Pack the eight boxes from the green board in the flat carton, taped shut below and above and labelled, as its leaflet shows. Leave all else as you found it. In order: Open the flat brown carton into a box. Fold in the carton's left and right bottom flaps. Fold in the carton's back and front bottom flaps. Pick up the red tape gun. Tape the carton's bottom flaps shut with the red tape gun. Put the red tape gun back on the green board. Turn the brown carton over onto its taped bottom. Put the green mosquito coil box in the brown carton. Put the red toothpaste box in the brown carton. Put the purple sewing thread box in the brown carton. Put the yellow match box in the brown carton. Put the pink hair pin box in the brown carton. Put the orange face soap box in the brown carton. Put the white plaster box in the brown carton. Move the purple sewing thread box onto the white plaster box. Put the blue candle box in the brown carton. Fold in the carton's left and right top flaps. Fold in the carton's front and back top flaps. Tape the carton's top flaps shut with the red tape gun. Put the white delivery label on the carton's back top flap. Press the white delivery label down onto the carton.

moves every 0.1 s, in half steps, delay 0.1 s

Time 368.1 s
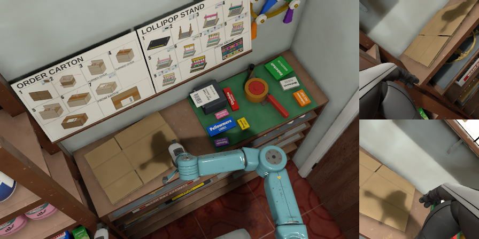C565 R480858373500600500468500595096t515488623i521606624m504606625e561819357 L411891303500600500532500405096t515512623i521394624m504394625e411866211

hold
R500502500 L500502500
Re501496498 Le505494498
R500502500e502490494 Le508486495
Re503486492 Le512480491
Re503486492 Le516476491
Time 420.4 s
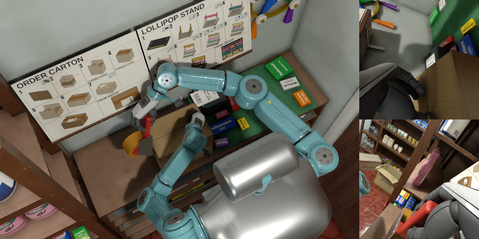C565 R454820393500598478410490458016t512529624i524558625m505562625e544786407 L492862413458586528454507411036t514478624i521427626m504427625e458856333

Rt506536484i495486494m499481491
Lt508498501i500502500
R504498505t508536483m502483492
R508490506504500497500t509536484i497481492m502484493
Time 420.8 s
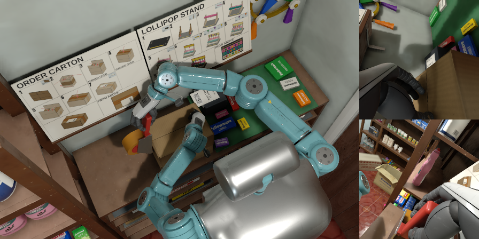C565 R454820394499598478410490458016t510530624i523559625m502562625e544786407 L492862413459586528454507411035t514478624i521427626m504427625e458856333

R517480511501500503500 Lt508499500
R529470517498500508500
R539468520495500511500 Li500502499
R541470521494500512500e555496537 Lt508500500
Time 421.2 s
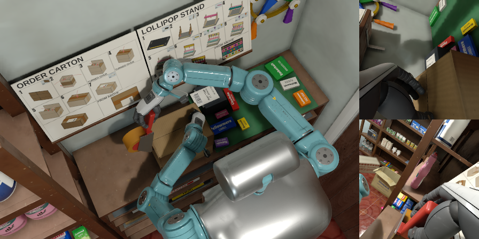C565 R458815395493597477411484458016t511530624i523560625m502562625e549786411 L492862414458586528454507411035t514478624i521427626m504427625e458856333

R541478521495500513500t509536483i497480491e559498534
R545484523495500513500
R550488525494498512500 Lt508500501
R553492527494498512500t510536483
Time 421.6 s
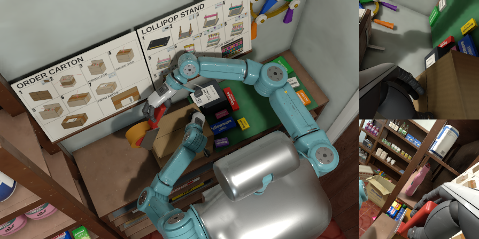C565 R465811399481594472414470459016t512530624i524560625m502562625e562788419 L492863414458587528454507411035t514478624i521427625m504427625e458856333

R557500529495500509500 Lt508501501
R559508530496500507500
R561512531499500506500 Li500500501
R562514532498500504500e563516514 Lt509502501
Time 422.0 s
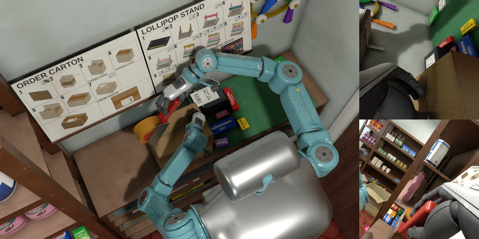C565 R477810404471590467418459460016t513530624i524560625m502562625e575794425 L492863414458586528454507411035t514478624i521429625m504427625e458856333

R553514527499498502500e556510508 L498512495499504497500t509505500i500496500m500497500
R541514521 L496500487500514500500i500494500
R530510515 L496494473504528502500t508506500
R529510515502500496500t509536483i495478490 L498498456507540504500i500498500
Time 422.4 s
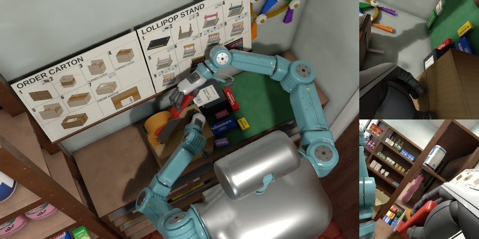C565 R487811409468588466420455460016t514530624i525560625m502562625e587798427 L492862412460586531448506415039t519479624i521425625m504425625e456856332

R529510513 L500500442508548506500t501505501i500501500
R530508511 L500502437508552506500t500504501i500501500
R529508513500500496500t509536483i501476489 L501508449506544505500t498503501
R529510513 L500520469504528505500t498501500
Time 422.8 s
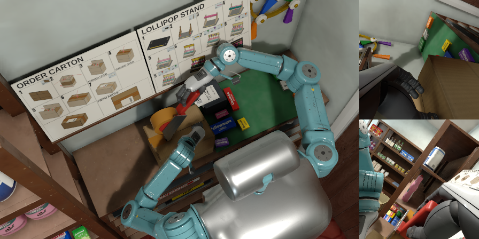C565 R492811411467588466420454460016t514530624i517561625m502561624e592799427 L492861401469582548422507437044t520484625i521425625m504424625e444854320

R540512518 L501524485502514501500t499501500
R560512528499500497500 L499520493t501503500
R574514535498500499500e564508494
R578516537499498502500e565508491 Lt505504501
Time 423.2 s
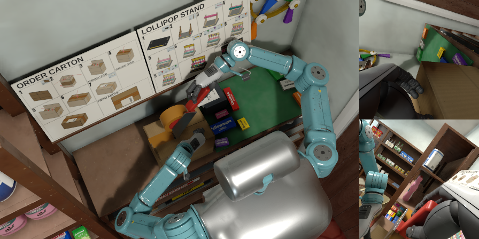C565 R502811416465587465421453461016t515530624i522561625m502561625e600801427 L493863398473580553417508445041t512481624i520424625m504424625e439853314

R578516535499498502500 Lt506504501i502500500
R578514535498500499500
R578514537498500499500 Lt507504500
R578514537498500499500 Li502501500
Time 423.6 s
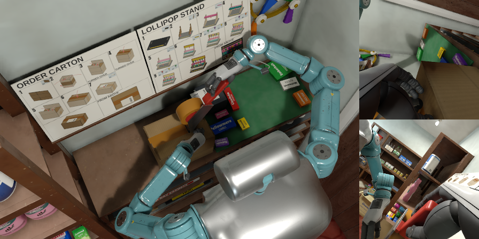C565 R519813423461585463423448461016t516530624i522561625m502561625e614804424 L493863398473580553417508445042t512481624i521424625m504424625e439853314

R560514528
R531510514500500496500 Lt507504501
Lt508503501i501500501
R499508502
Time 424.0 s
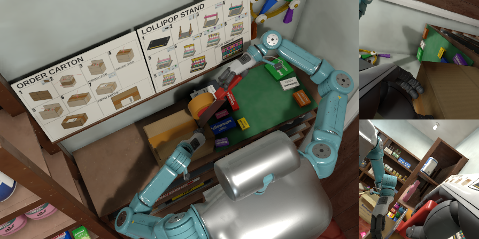C565 R529814428459583462425446462016t516530624i522561625m502561625e621806422 L493863398473580553417508445042t513482624i521425625m504424625e439853314

hold
L491514500496500500500t508506501i501498500m500498500
L471500496491502495500i501497500
L445486490488506489500t508507501
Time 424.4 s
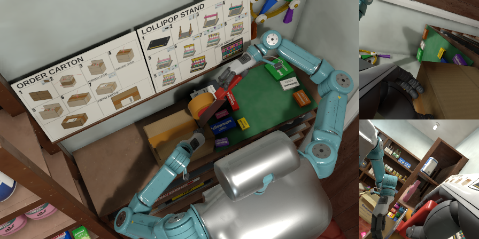C565 R529814428460583462425446462016t516530624i522561625m502561625e621806422 L492862398474581553416508446042t514481624i521423626m504423625e439853314

L421486487488514480500
L410490488486518475500t502504500i499500500
L403492491483518471500t496499500
L403494491483518471500t495497500
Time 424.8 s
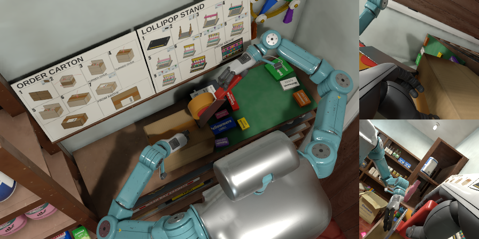C565 R528813428460583462425446462016t516530624i522561625m502561625e621806422 L476860395491588546413515454050t521488625i522422626m504422625e427842305

L410502492483518471500t495496500e483476480
L422512494486518475500
L458528499490512484500
R504510502t506537483 L492538503
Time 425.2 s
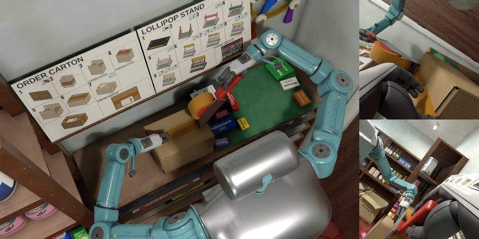C565 R528813428460583462425446462016t516530624i522561625m502561625e621806422 L459862393513592536412528462046t516484625i521422626m504422625e422835300

R516510508e511490497 L506530501
R530508515
R529508517
R520508514501500498500
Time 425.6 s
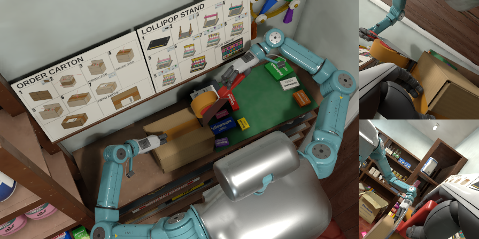C565 R532814430460583462425446462016t515530624i522561625m502561625e623805421 L459865393516592536412529463046t515484625i520422625m504422625e423837300

R507502508495500509500 Li501500500
R495496504487500520500
R495492506485504526500e501540494 Li502500500
R500492509486504524500e501548489
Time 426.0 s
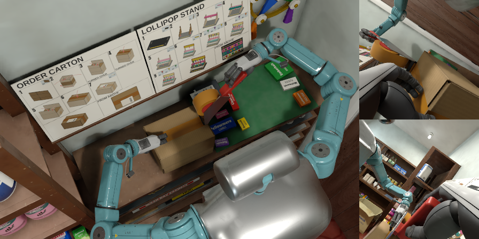C565 R533813431453578458430438465015t517530624i522561625m502560624e624808420 L459865393516592536412529463046t515484625i520422625m504422625e423837300

R516492513491502513500i498475489m503488495e502532492
R525494517e503514495 Li501501501
R519510516501502498500t500535483i498473487m502488494e499514497
R508526511
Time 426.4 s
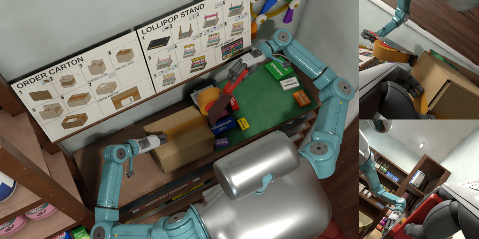C565 R536812434445570455435430470015t521532624i522563626m505559625e625815419 L459865393516592536412529463046t515484625i521423625m504422625e423837300

R500534504
R496530500t498534484
R496518498493500510500e495528493
R498506499487502520500e495540488
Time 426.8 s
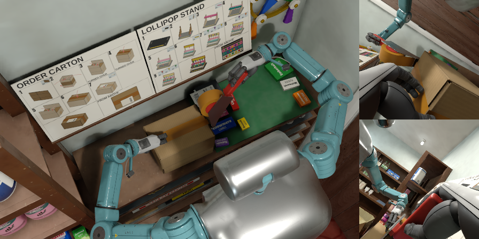C565 R536818435445571456434431470014t521532623i522563626m504559625e624818418 L459865393516592536412530463046t515484625i521423625m504422625e423837300

R497500501489502517500
hold
Ri498476489
Li501499501
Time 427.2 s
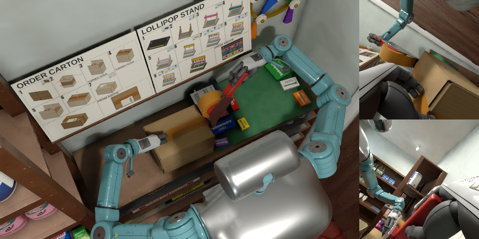C565 R536819435441565453439425474015t518529624i522560625m504559625e624822417 L459865393516592536412529463046t515484625i521423625m504422625e423837300

hold
R510506498498504517500e510526485
R535520502497508532500e525554464
R549536509496510538500e521570455 L505514498498500504500i501499500
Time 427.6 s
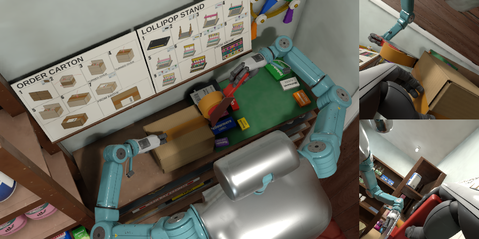C565 R538820435437562454442423474016t517529624i524559625m504559625e625824416 L459865393516592536412530463046t515484625i521423626m504422625e423837300

R548544516493506537500e499574459
R535548515490502529500e480566469
R520546513492500521500e475552478
R508538506e476538486
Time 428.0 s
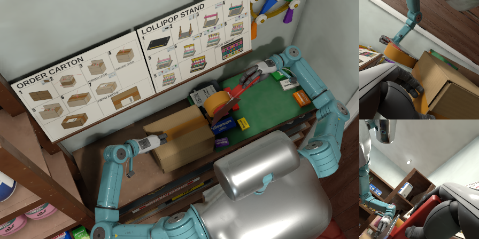C565 R547828438425547454457412480016t517529624i524559625m504560625e626836408 L459865393516592536412530463046t515484625i521423625m504422625e423837300

R498526499497500505500e480526490
R482506491502500496500e488516494
R464480482507500486500e494500504
R453462478511502479500
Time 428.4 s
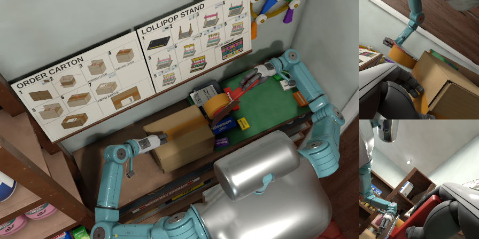C565 R545832437426550455455413479016t516529624i524559625m504560625e623841406 L459865393516592536412530463046t515484625i521423625m504422625e423837300

R449460476511502479500
R451466477510502480500 Li502498500
R455472479507500481500 L504514500
R467472485506500483500
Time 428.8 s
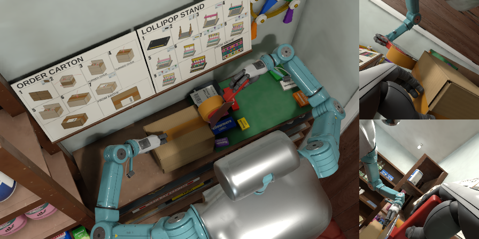C565 R536825433437568461439426471016t516529624i524559625m504560625e622836410 L459865393516592536412529463046t515484625i521423625m504422625e423837300

R488470496509500482500
R506454505510500485500
R515430510506500488500
R513432509504500493500
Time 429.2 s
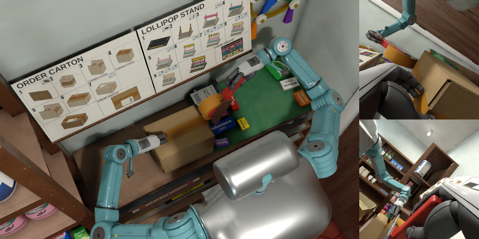C565 R534818432449579466429439466016t516529624i524559625m504560626e620829415 L459865393516592536412530463046t515484625i522422625m504422625e423837300

R506464505 Li501499501
R502490501
R502498501i496476488m501485492
Li500499501
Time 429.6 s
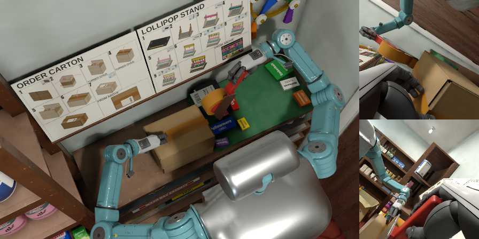C565 R536811433451581468427441465016t516529624i524559625m504560626e619823418 L459865393516592536412530463046t515484625i522423625m504422625e423837300

hold
hold
R544506520509498496500
R589512536521496490500e545472491
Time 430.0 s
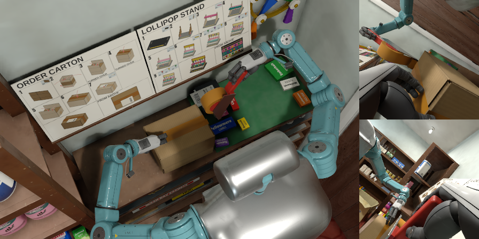C565 R537811433451581468427442464016t515529624i520560625m505560625e619823418 L459865393516592536412530463046t515484625i521423626m504422625e423837300

R612514544524494488500
R611516543525494486500
R604524546526494484500
R598532550526492484500
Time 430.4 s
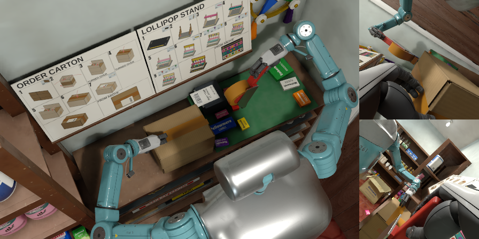C565 R560815443461590482423457452016t515529624i520560625m505560625e629818416 L459865393516592536412530463046t515484625i521423626m504422625e423837300

R585550557525492486500
R571566563524494488500
R561576565522494487500
R554580561522496489500
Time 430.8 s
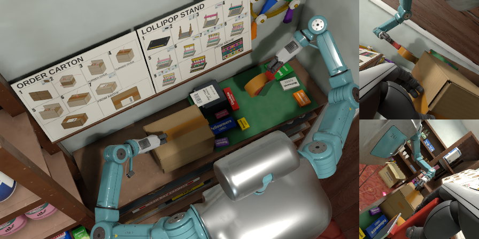C565 R577827455470595497422474443016t515529624i520560625m505560625e632815415 L459865393516592536412530463046t515484625i521423626m504422625e423837300

R536586543515496492500e502508496
R518586522507498495500 Li502498500
R504556509
R501518503i500476489m500487494
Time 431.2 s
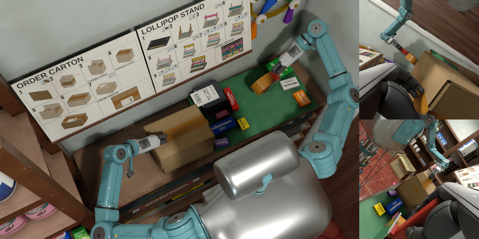C565 R584845463475597504422483439016t515529624i520560625m505560625e632817414 L459865393516592536412530463046t515484625i521423625m504422625e423837300

hold
hold
R499498502 Li501499501
R499508502
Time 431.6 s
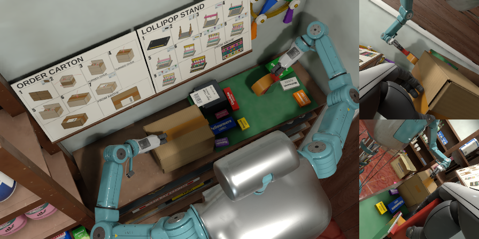C565 R584846463476597505422484439016t515530624i519560625m504560625e632818414 L459865393516592536412530463046t515484625i521423625m504422625e423837300

R499524502
R504532497505500498500
R509530487513502496500
R523522469516502495500
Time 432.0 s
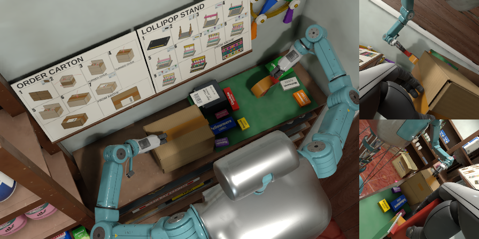C565 R584851463477597507422486439016t515530624i519560625m504560625e632820413 L459865393516592536412530463046t515484625i521423625m504422625e423837300

R537518449513500493500m501486493
R547522434507496495500
R553532426505494498500 Li500498500
R556548425504492500500
